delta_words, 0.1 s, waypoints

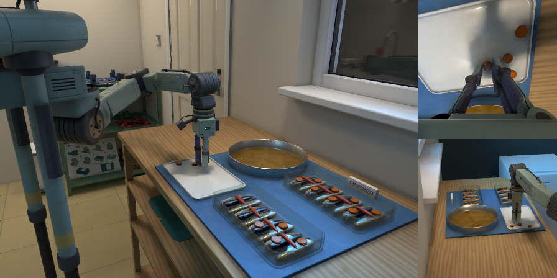R -16 406 929, 0 100 0, -30 0 95, 20. Base. Camera 451, 0 34 94, 100 0 0

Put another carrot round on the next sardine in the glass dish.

R right 12 up 30 near 21 tipaway 0 close 2 B500500500
